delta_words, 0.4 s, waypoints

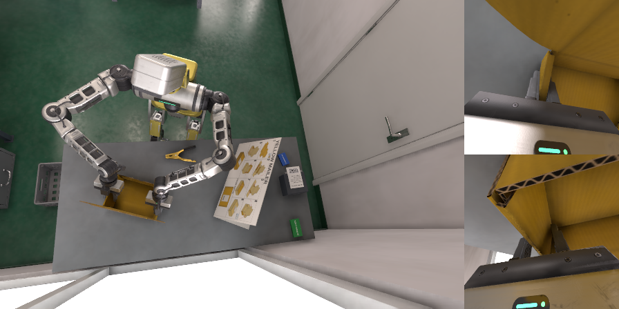R -336 1230 146, -12 88 -46, 97 0 -25, 37. L -120 1241 84, -12 88 -46, -97 0 24, 9. Base. Camera 1268, 18 94 30, 98 -19 0

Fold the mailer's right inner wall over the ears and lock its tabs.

R left 1 down 3 near 1 tipaway 0 close 1 L down 10 tipaway 1 close 1 B500500500
